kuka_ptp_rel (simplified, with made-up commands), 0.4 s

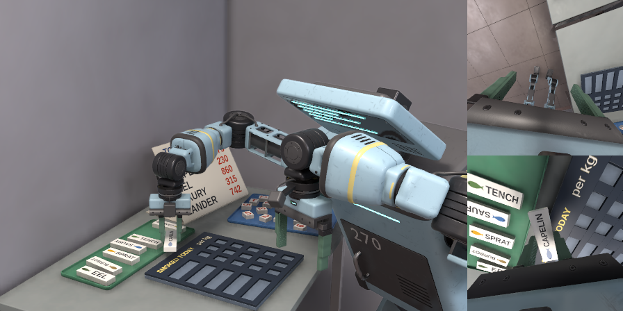R joints -2 103 25 108 98 -81 -35, 423 -485 73, 0 -2 -100, -86 51 -1, 33. L joints 145 23 -89 102 -63 96 -100, 428 61 249, 0 0 -100, 0 -100 0, 110. Torso joints 394. Base. Camera 1109 813 741, -55 -79 -28, -82 57 0

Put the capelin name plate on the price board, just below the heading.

R: PTP_REL {A1 -7.33, A2 11.41, A3 2.18, A4 5.50, A5 4.13, A6 10.34, A7 35.07}
R: GRIP(27.7)
L: PTP_REL {A1 0.04, A2 -0.10, A3 0.01, A4 -0.02, A5 0.02, A6 0.01, A7 0.08}
